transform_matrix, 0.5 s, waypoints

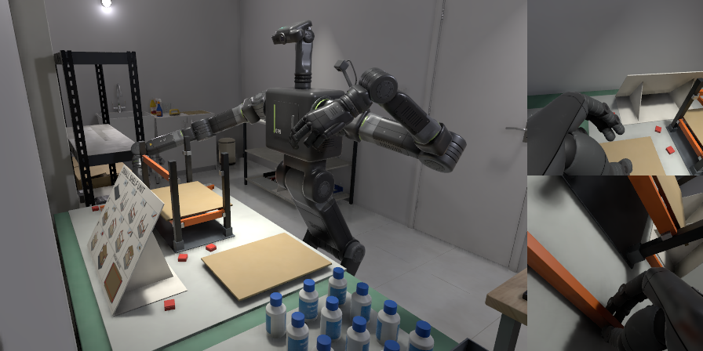R 514 -457 29, 31 -1 -95, 3 100 0, 6, tips 15 36 124, 23 57 125, 6 57 126, -9 40 60, -19 36 57. L 298 373 409, 6 -64 -77, -99 -10 0, 29, tips 15 -25 125, 24 -69 126, 7 -69 125, -10 -40 66, -21 -39 60. Base. Camera 867 1055 598, -53 -79 -30, -83 55 0
right matrix: -0.951 0.028 0.308 0.514 0.026 1.000 -0.009 -0.457 -0.308 0.000 -0.951 0.029; gripper: 0.006; thumb: 0.015 0.036 0.124; index: 0.023 0.057 0.125; middle: 0.006 0.057 0.126; ring: -0.009 0.040 0.060; little: -0.019 0.036 0.057
left matrix: 0.082 -0.994 0.065 0.298 -0.761 -0.105 -0.640 0.373 0.643 0.003 -0.766 0.409; gripper: 0.029; thumb: 0.015 -0.025 0.125; index: 0.024 -0.069 0.126; middle: 0.007 -0.069 0.125; ring: -0.010 -0.040 0.066; little: -0.021 -0.039 0.060
base: 0.000 0.000 0.000

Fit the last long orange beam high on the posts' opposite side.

right matrix: -0.951 0.028 0.308 0.514 0.027 1.000 -0.009 -0.457 -0.309 -0.001 -0.951 0.063; gripper: 0.000; thumb: 0.017 0.057 0.117; index: 0.022 0.048 0.122; middle: 0.006 0.046 0.121; ring: -0.010 0.040 0.060; little: -0.018 0.036 0.058
left matrix: 0.082 -0.995 0.065 0.298 -0.762 -0.105 -0.639 0.373 0.643 0.003 -0.766 0.409; thumb: 0.015 -0.024 0.125
